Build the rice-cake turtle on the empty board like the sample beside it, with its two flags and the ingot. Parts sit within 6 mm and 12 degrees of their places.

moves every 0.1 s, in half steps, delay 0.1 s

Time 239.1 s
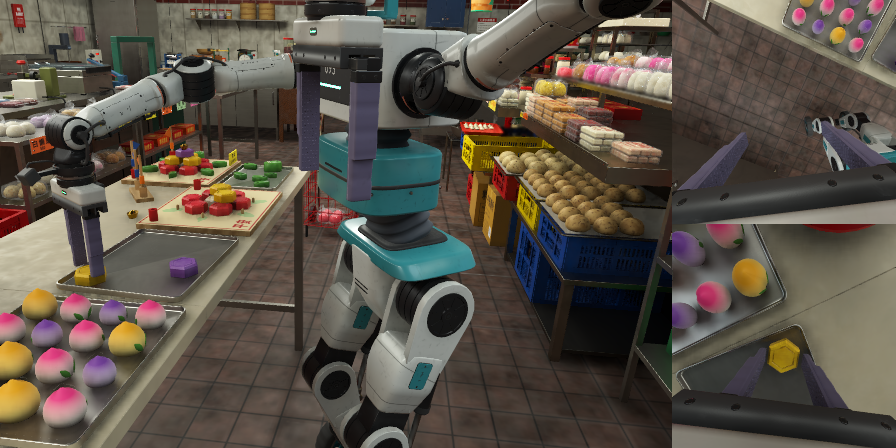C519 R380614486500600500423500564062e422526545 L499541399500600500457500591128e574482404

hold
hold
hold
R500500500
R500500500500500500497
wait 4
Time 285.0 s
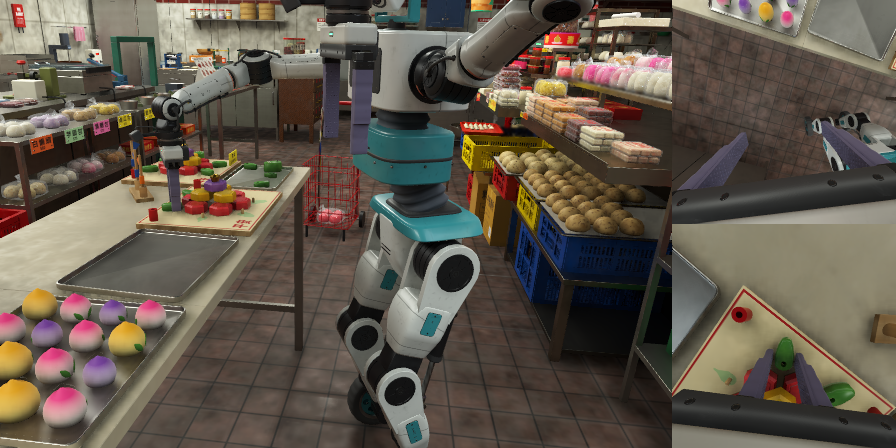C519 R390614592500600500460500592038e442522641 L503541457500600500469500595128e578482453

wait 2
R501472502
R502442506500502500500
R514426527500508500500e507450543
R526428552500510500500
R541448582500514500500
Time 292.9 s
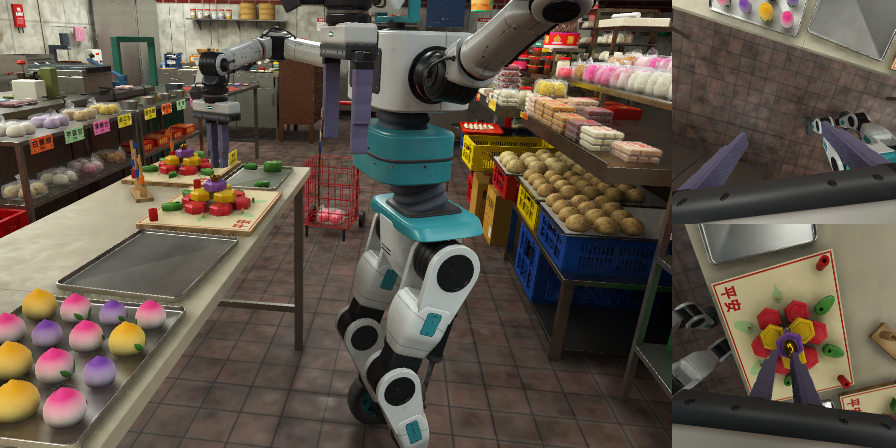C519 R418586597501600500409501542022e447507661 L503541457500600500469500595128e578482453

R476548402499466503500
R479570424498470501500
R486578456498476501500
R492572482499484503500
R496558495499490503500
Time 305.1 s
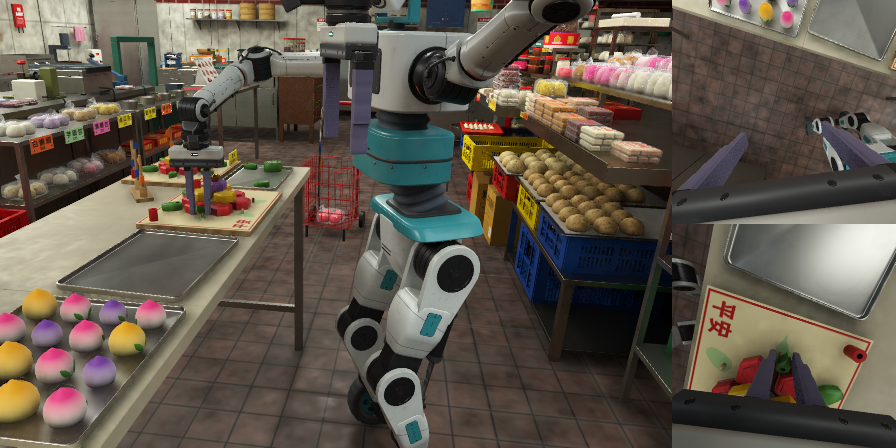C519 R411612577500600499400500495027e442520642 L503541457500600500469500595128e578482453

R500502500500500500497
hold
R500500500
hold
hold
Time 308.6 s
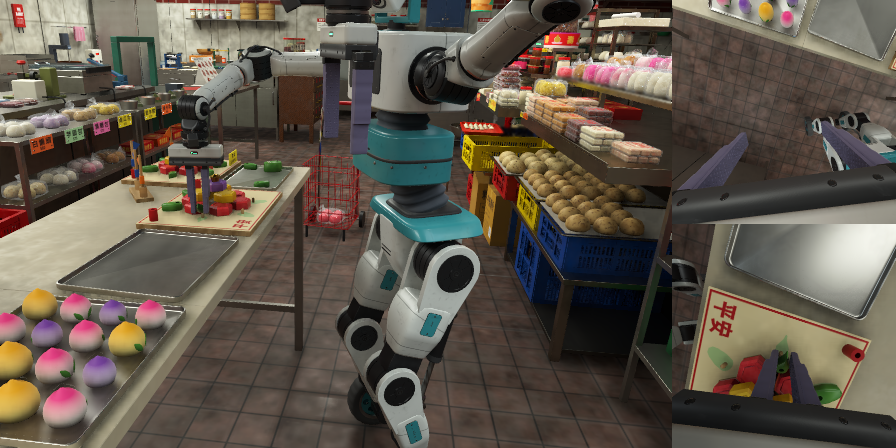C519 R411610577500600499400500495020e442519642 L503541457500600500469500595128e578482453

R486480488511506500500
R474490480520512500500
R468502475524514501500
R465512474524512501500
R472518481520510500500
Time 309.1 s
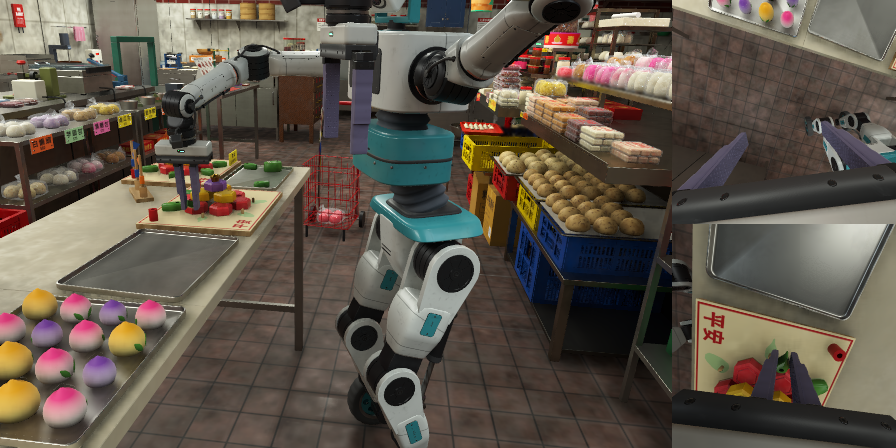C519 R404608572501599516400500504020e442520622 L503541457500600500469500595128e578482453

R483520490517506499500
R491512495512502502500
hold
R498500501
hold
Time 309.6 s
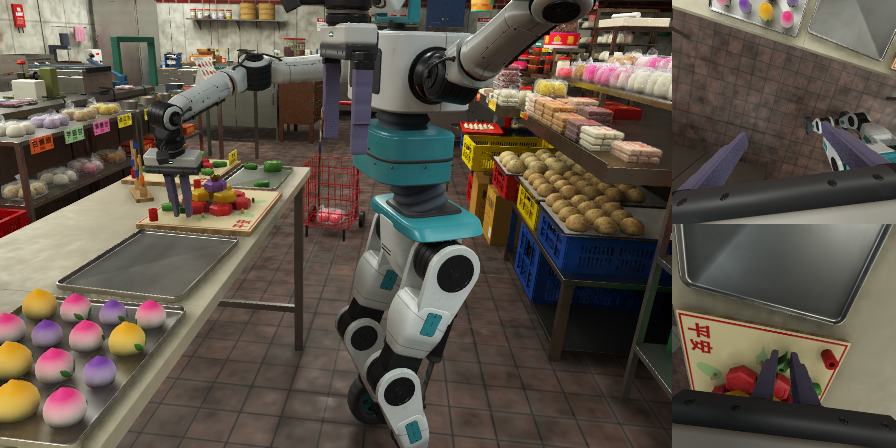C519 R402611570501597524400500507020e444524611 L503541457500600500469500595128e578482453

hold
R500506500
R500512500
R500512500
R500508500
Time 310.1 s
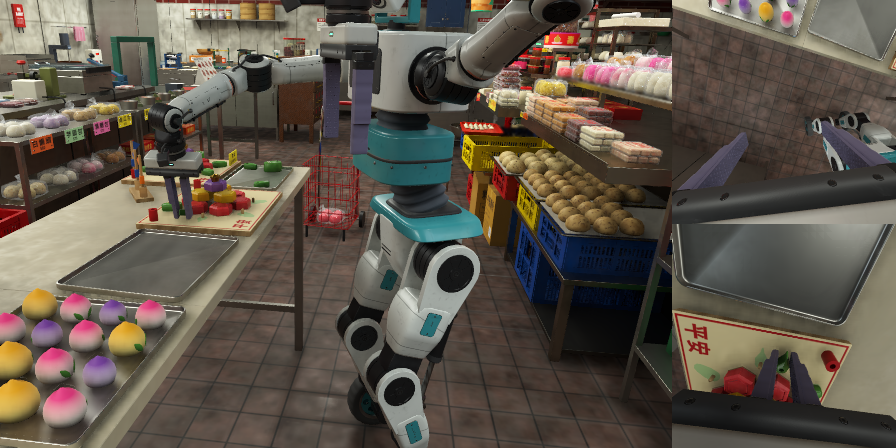C519 R402613570501597524400500507020e444525611 L503541457500600500469500595128e578482453

R500506500
hold
R500500500
hold
R500498500500500500511
hold
R500500500
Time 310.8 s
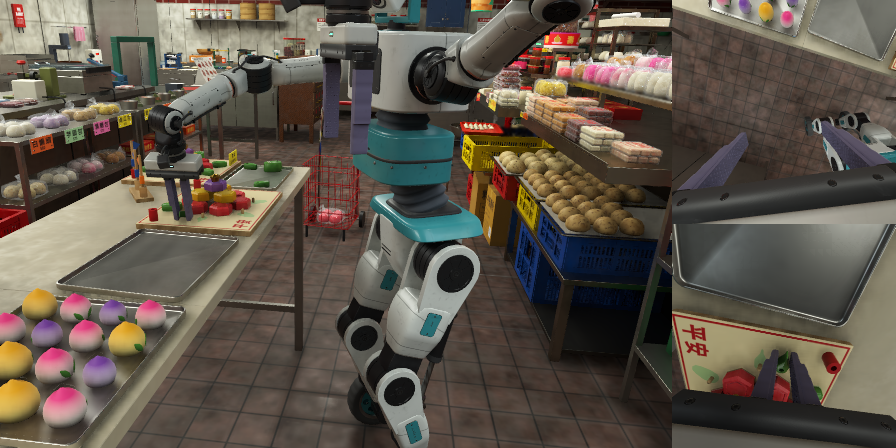C519 R402613570501597524400500506020e444525611 L503541457500600500469500595128e578482453

hold
hold
hold
R499502503489506500500
R499502503481510502500
R500500504477512503500
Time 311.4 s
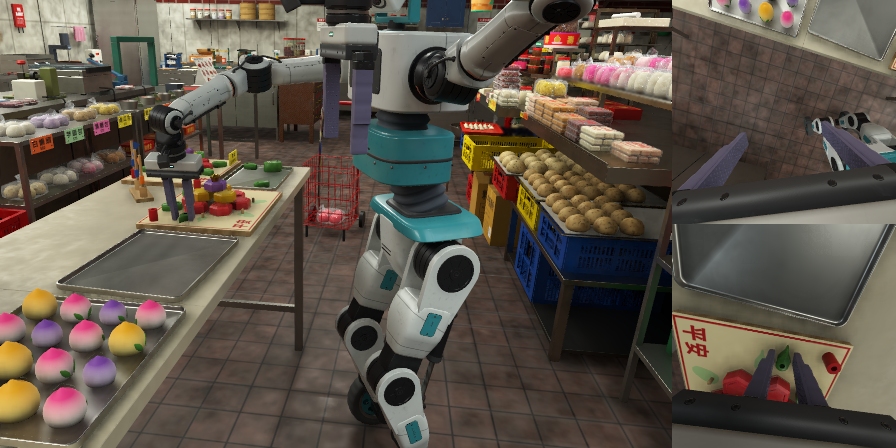C519 R402613571501598520400500509031e443524617 L503541457500600500469500595128e578482453

R503500503477512503500
R502500504479512502500
R501502502481510502500
R500500500487506501500
hold
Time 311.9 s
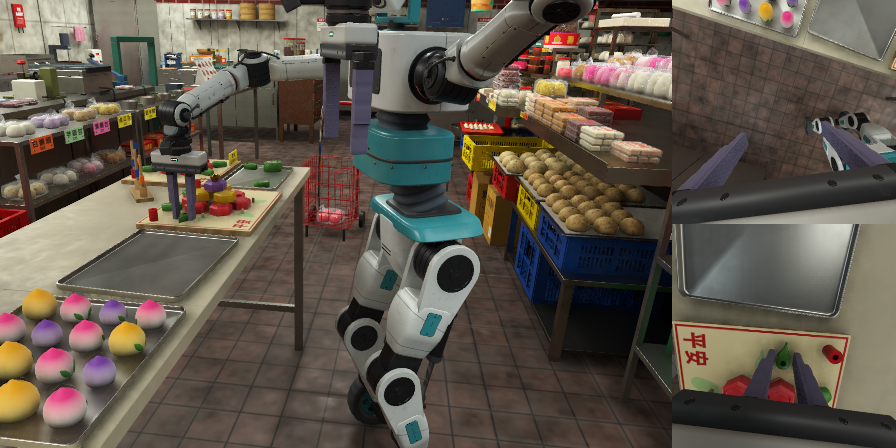C519 R402614571500600501402500519031e441523631 L503541457500600500469500595128e578482453

R500500500
hold
hold
hold
R500500500500500500496
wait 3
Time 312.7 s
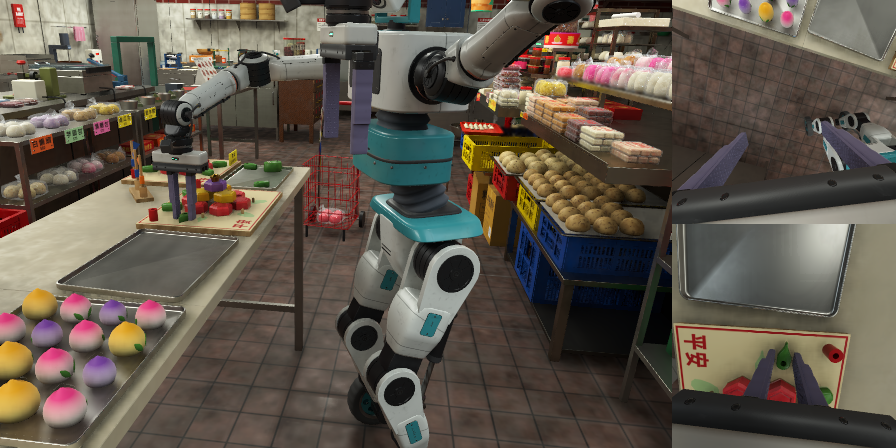C519 R402614571500600500402500520029e441523631 L503541457500600500469500595128e578482453

hold
hold
R500500500500500500497
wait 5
R500500500500500500497
hold
hold
hold
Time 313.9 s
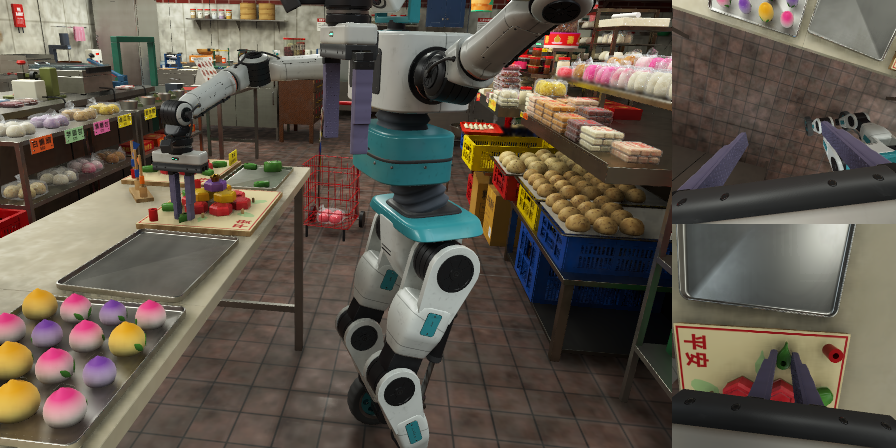C519 R402614571500600500402500520023e441523631 L503541457500600500469500595128e578482453

hold
hold
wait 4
R503474501
R510450504500498500500
R537454515500492500500
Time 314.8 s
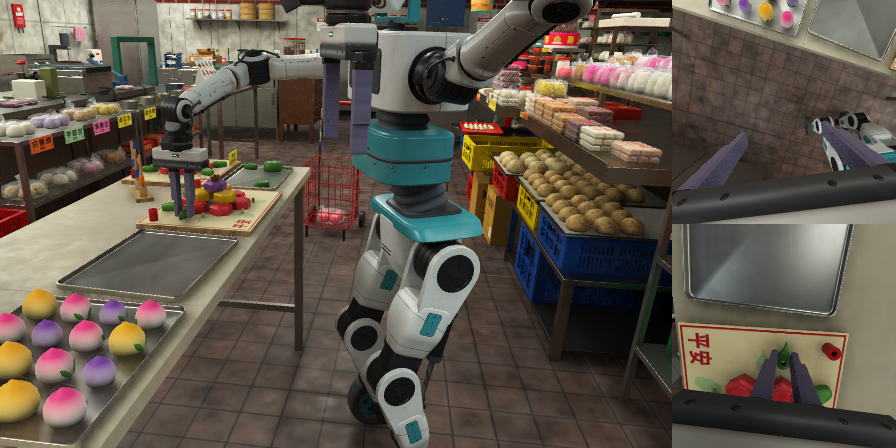C519 R403608572500600500402500519022e441520633 L503541457500600500469500595128e578482453

R558480523500486500500
R547508519502490499500
R524526510501494497500
R507522501
hold
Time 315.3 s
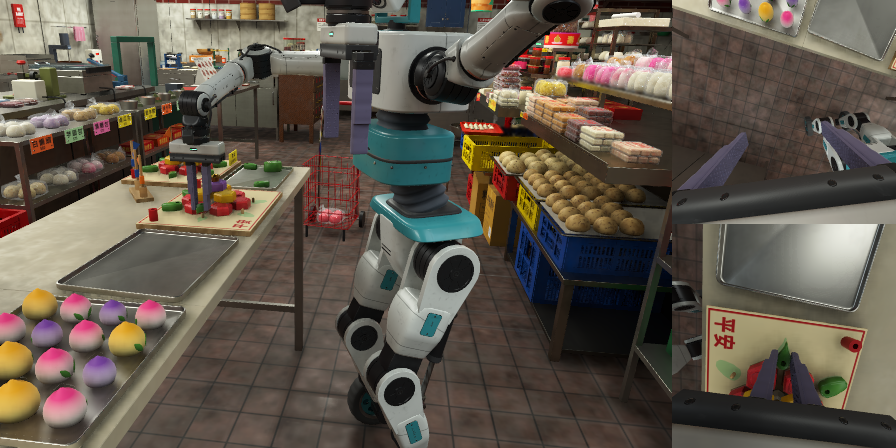C519 R412609575500600500401500511022e442519641 L503541457500600500469500595128e578482453

hold
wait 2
R502502499
R502504499
R502510499
R500514500
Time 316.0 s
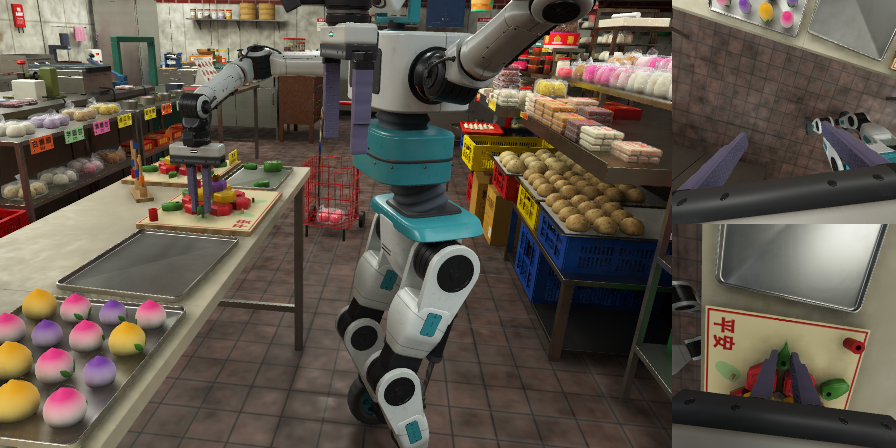C519 R413610575500600500401500511022e442519640 L503541457500600500469500595128e578482453

R500518500
R500518500
R500512500
R499504498
hold
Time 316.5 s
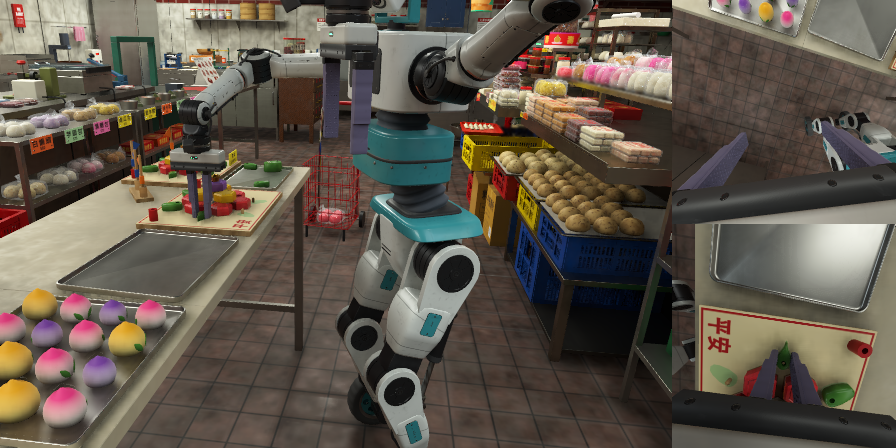C519 R412614575500600500401500512022e442521639 L503541457500600500469500595128e578482453

hold
R500500500500500500509
hold
hold
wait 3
R501474502500502500508e500478504
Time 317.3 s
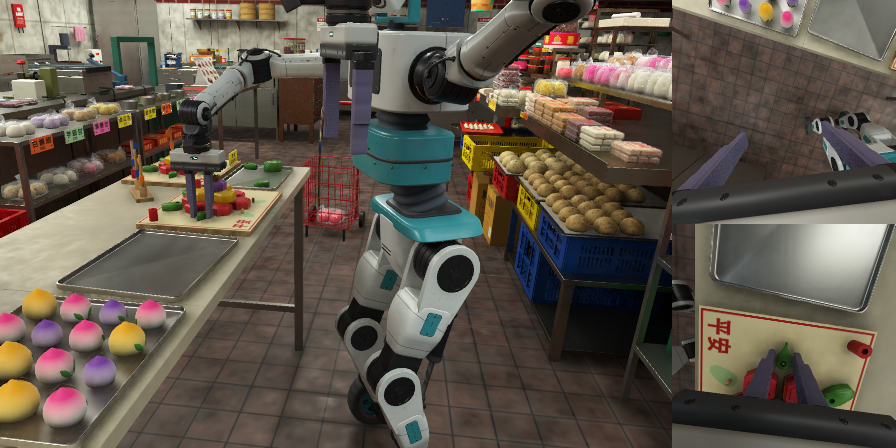C519 R413614575500600500401500511031e442521639 L503541457500600500469500595128e578482453

R503444503500506500500
R513420514500512500500
R526414530500520500500
R545428555500526500500
R563454577500528500500
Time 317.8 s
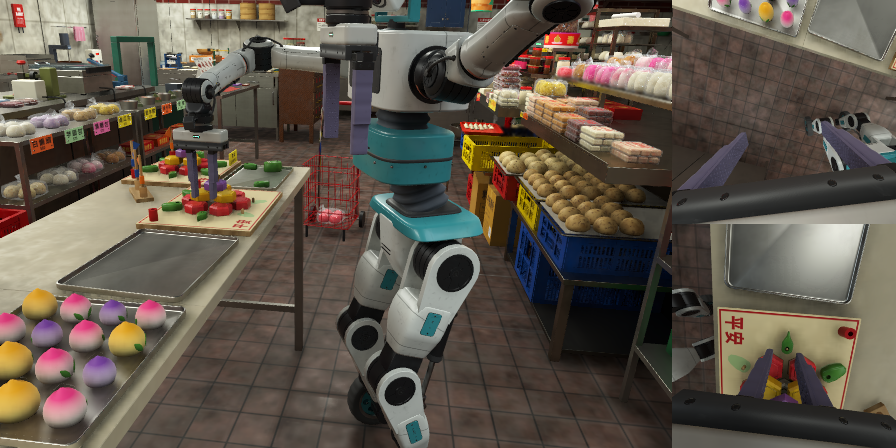C519 R416596580499600500403499523039e444510651 L503541457500600500469500595128e578482453

R574484592501532497500
R577506595501536497500
R571522600501536497500
R560528605501538497500e560510596
R545530611501538497500
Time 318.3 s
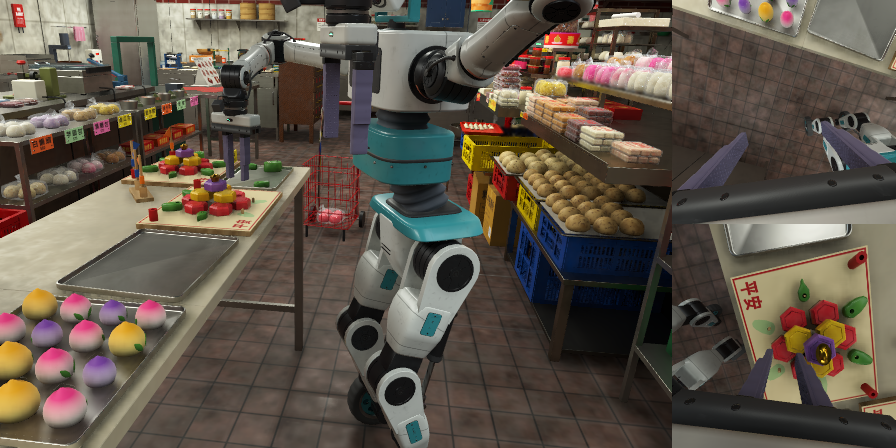C519 R435595605500600500415500552039e457510678 L503541457500600500469500595128e578482453

R533528614502538499500
R520528618502536499500
R510528620502534499500
R501528619501532497500
R492526614500530500500
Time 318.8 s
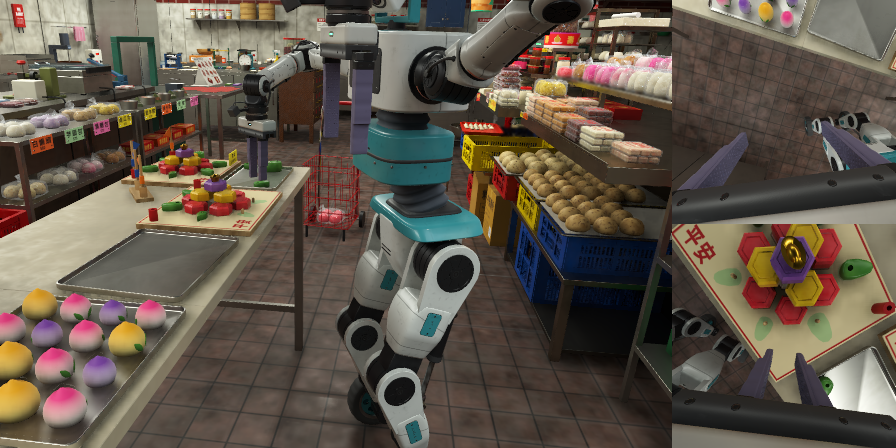C519 R442603637500600500437500578039e482518701 L503541457500600500469500595128e578482453

R489524602500526500500
R490520589502520499500
R491516571503514501500
R493510555503510501500
R495506530
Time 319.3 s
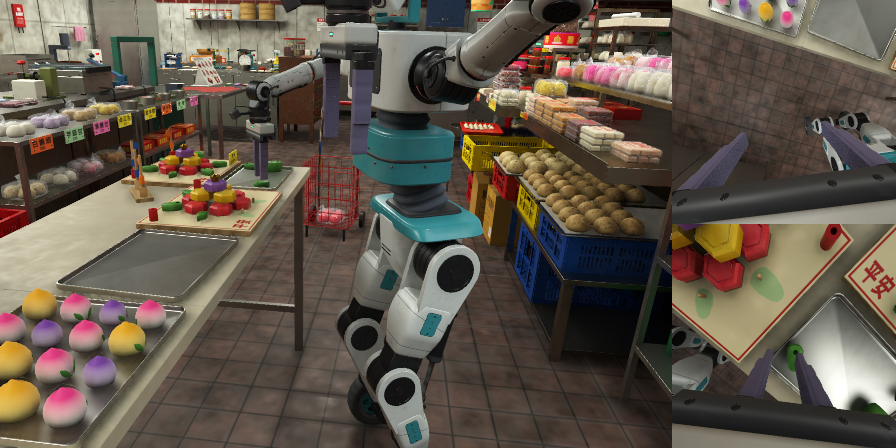C519 R439608661500600499454500589039e496521707 L503541457500600500469500595128e578482453

R498502510
hold
hold
R497506499500490500500
R495512498500482500500
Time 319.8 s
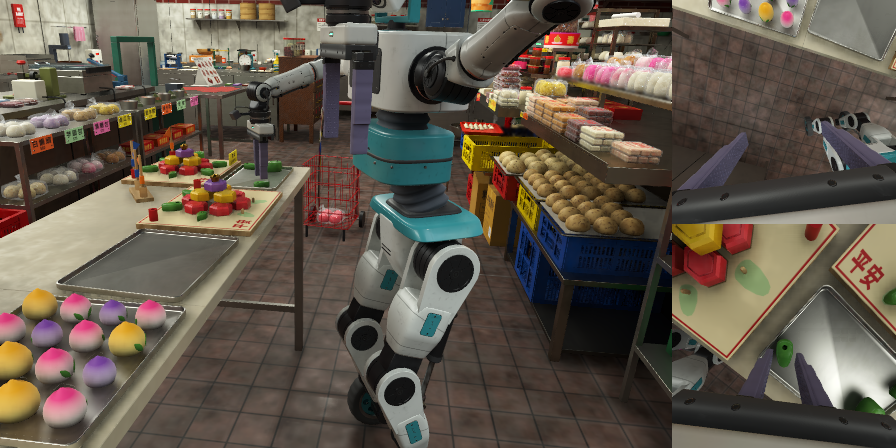C519 R438609664500600500452500588039e496521707 L503541457500600500469500595128e578482453

R495520498500488500500
R500524500500496500500
R500522500
R500516500
R497508503
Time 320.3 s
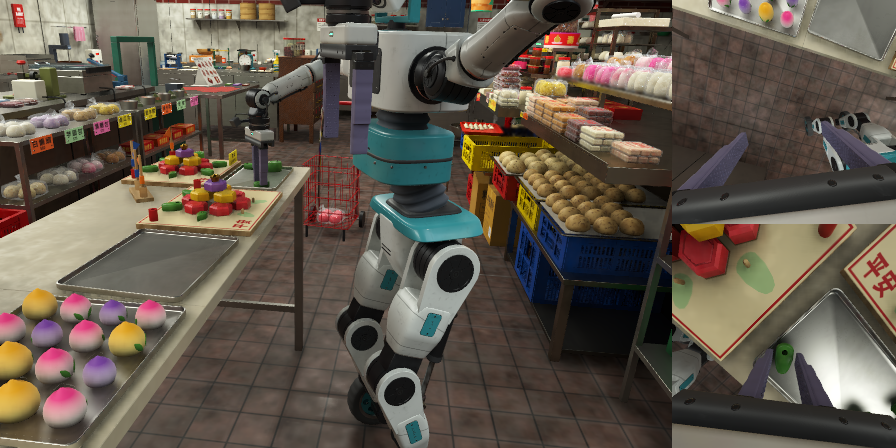C519 R438614663500600500447500585039e494520706 L503541457500600500469500595128e578482453

R497502508
R493500514
R490500517
R492500512
hold
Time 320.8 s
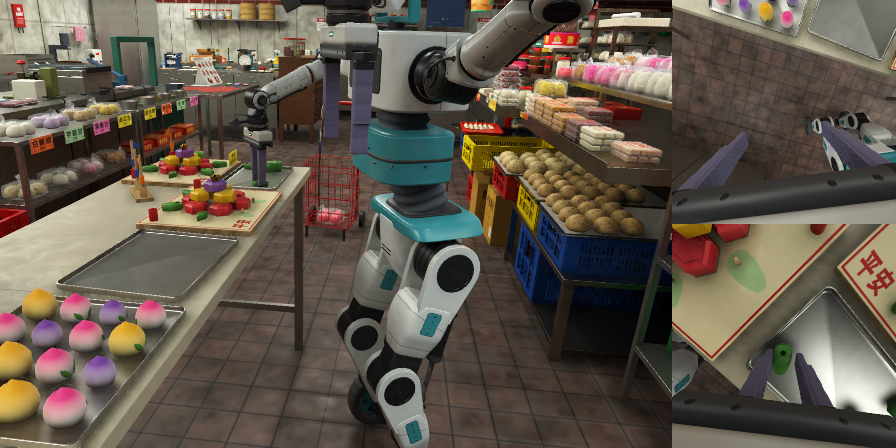C519 R436615667500600500448500585039e494520706 L503541457500600500469500595128e578482453

R501502497
R503504497
R503508497
R501510497
hold
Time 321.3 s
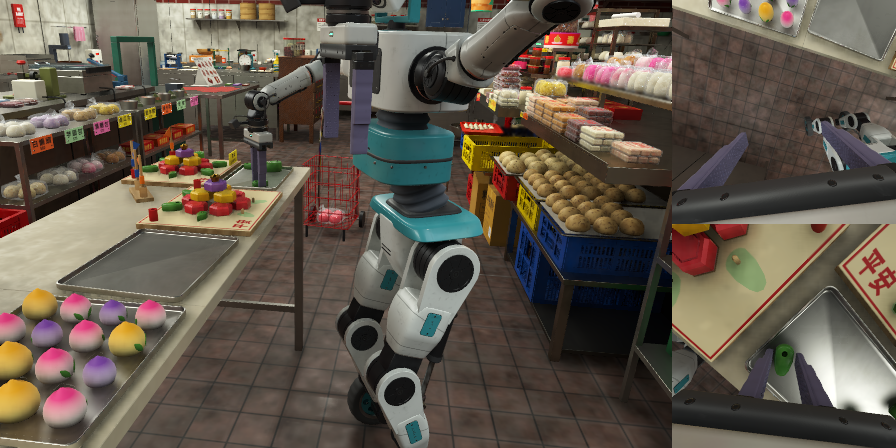C519 R436616666500600500448500585039e493520706 L503541457500600500469500595128e578482453

R498502501
hold
R500500500
R500500500500500500497
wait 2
R500500500500500500497
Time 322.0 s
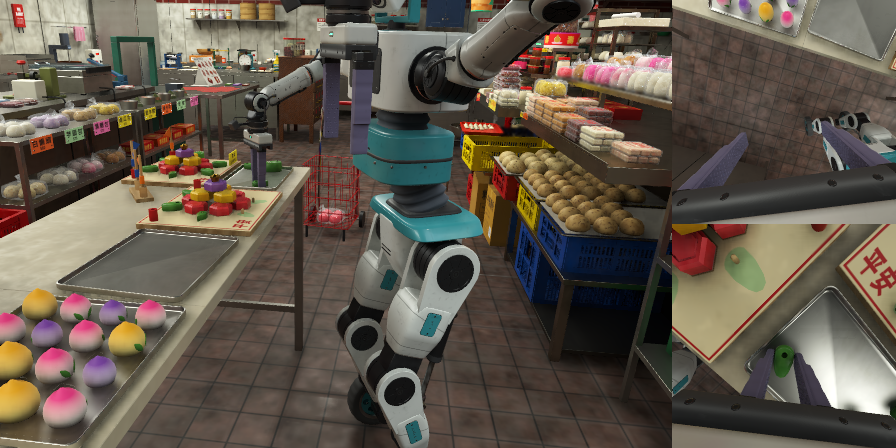C519 R436617666500600500448500585036e493520706 L503541457500600500469500595128e578482453

hold
R500500500500500500497
hold
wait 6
R501476497
R501452491
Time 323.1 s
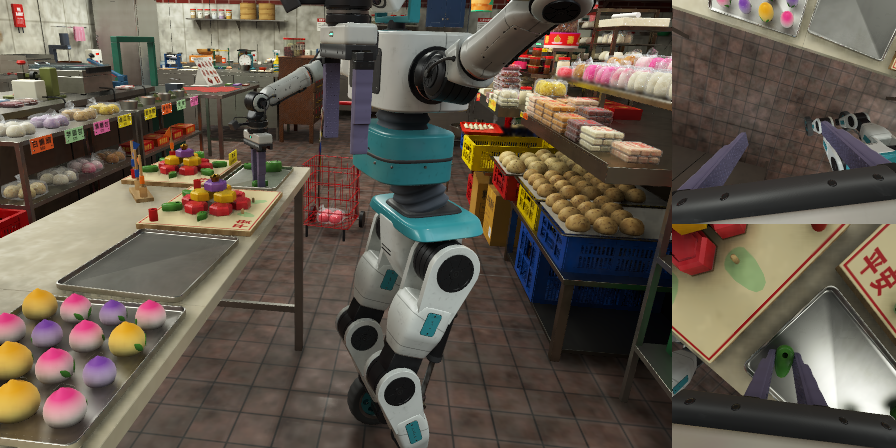C519 R436616666500600500448500585030e494520706 L503541457500600500469500595128e578482453

R504446464500502500500
R508456431500506500500
R511468402500508500500
R514478390500510500500e428482470 Le500500500
R514486385500510500500e417476459
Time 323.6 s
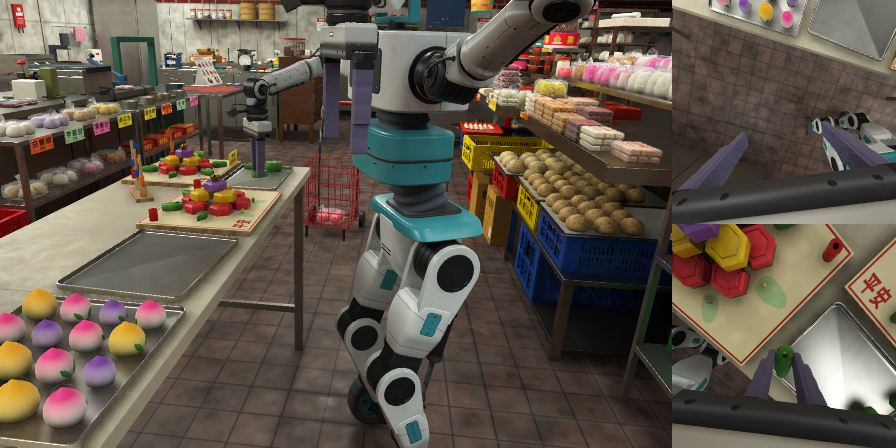C519 R438604649500600500451500587030e485518702 L503541457500600500469500595128e578482453

R511486389500510500500
R516494393499510498500
R512500401497508499500
R509512420497506499500
R507522439
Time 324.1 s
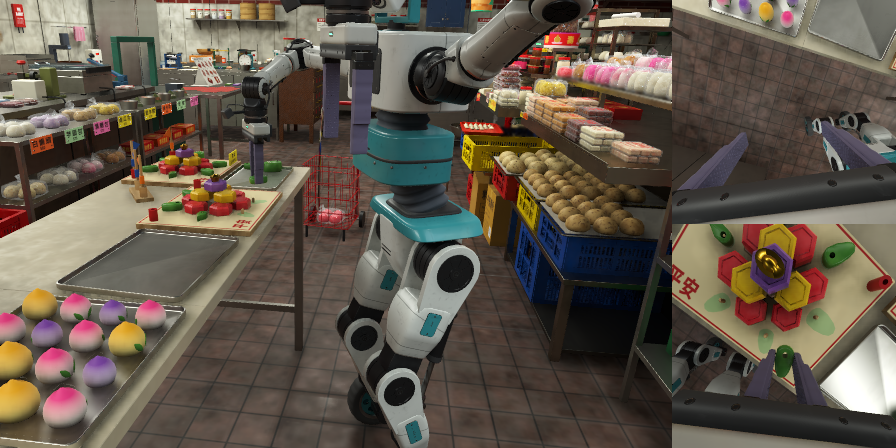C519 R442603621500600500459500591030e464514687 L503541457500600500469500595128e578482453

R503528466500502500500
R500530489
R500520500
R500506500498500501500
hold
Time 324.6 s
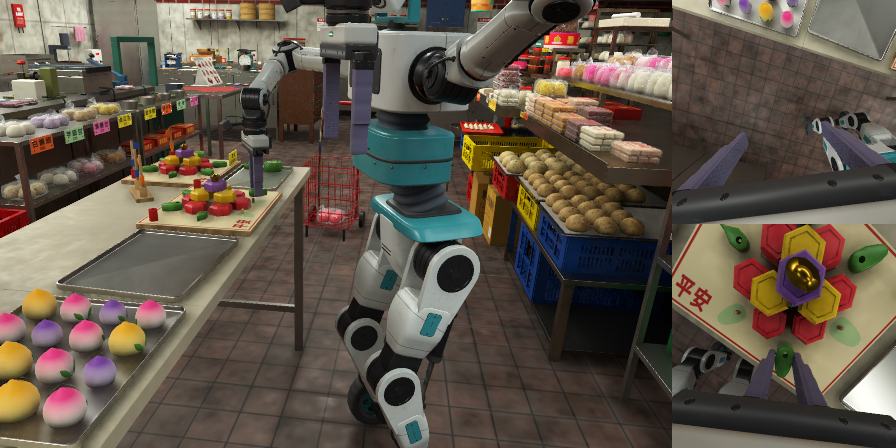C519 R442609614500600500460500592030e460515682 L503541457500600500469500595128e578482453

hold
R501502502
R499506503
R499510503
R500514500
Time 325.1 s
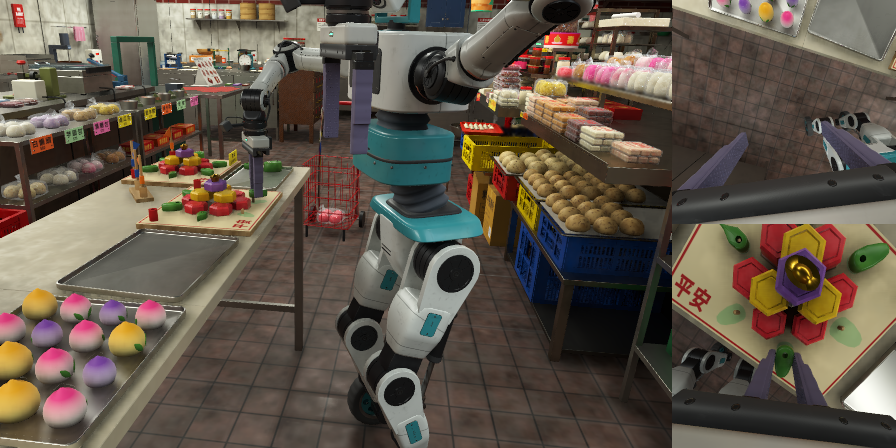C519 R442610615500600500460500592030e460516683 L503541457500600500469500595128e578482453

R500518500
R500518500
R500510500
R500504500
hold
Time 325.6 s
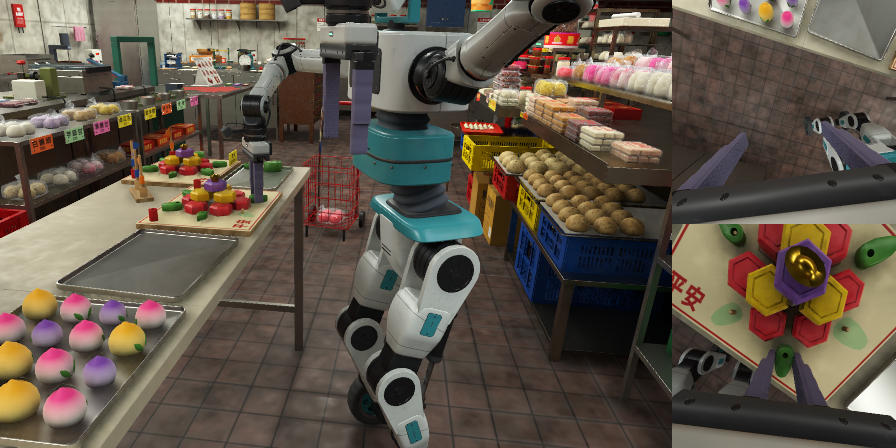C519 R442614615500600500460500592030e459517682 L503541457500600500469500595128e578482453

hold
R500500500500500500508
hold
hold
hold
hold
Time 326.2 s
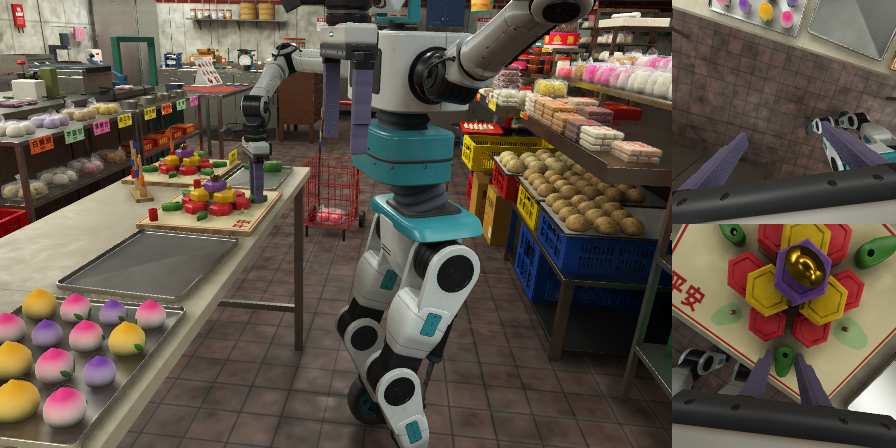C519 R442614615500600500460500592038e459517682 L503541457500600500469500595128e578482453

hold
R499472503500500500510e505484507 Le502500499
R499446509
R501440539
R503448575
R503468603
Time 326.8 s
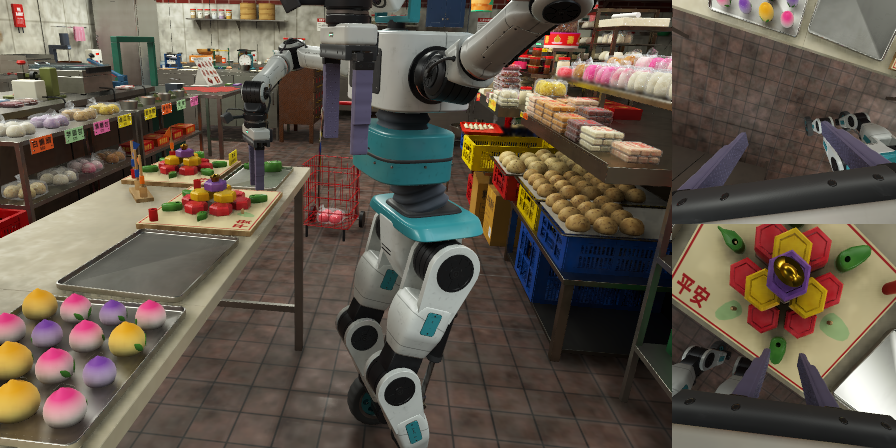C519 R442602623500600500460500592048e468514691 L503541457500600500469500595128e578482453

R502490617500502500500
R502502623
R501506626
R500508624
R502510623e590528523
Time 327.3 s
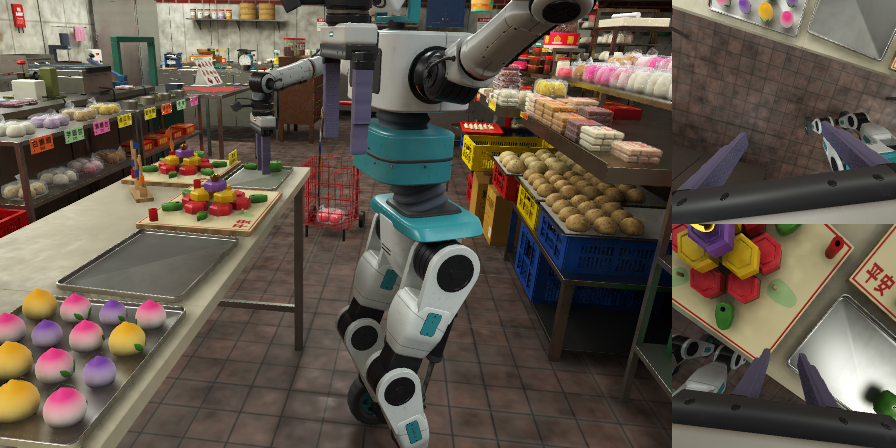C519 R443601656500600499461501592048e497521707 L503541457500600500469500595128e578482453

R502510623502502499500
R500508624
R501508626
R500508624e542514502
R501508621e535514500
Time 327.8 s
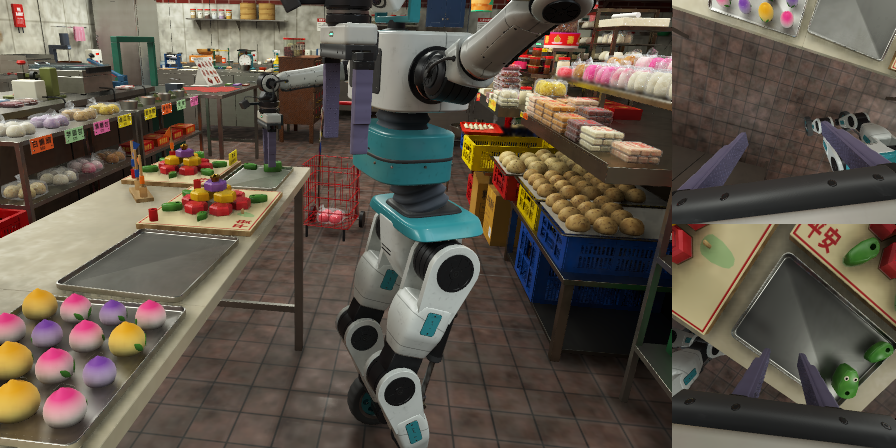C519 R443604690500600499462501593048e515526710 L503541457500600500469500595128e578482453

R503508618e522508500
R500506607e511502500
R500506591
R499504574503502501500
R500502556
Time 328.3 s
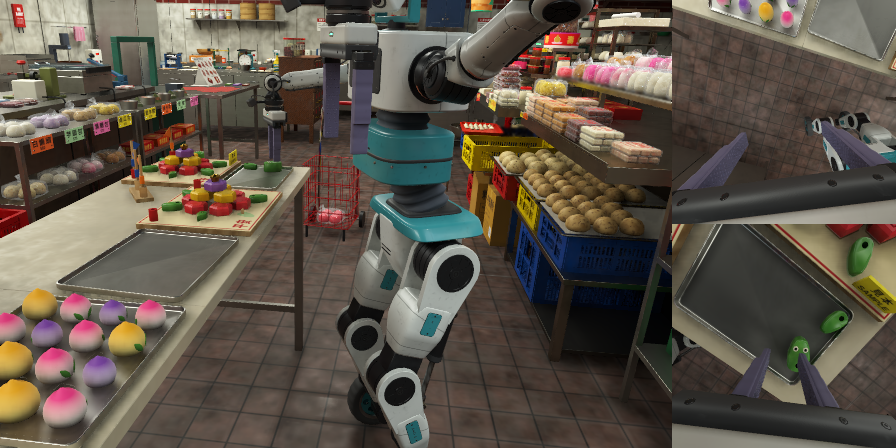C519 R444605717500600499463501593048e518527710 L503541457500600500469500595128e578482453

R498502531
hold
hold
hold
R499518498500498500500
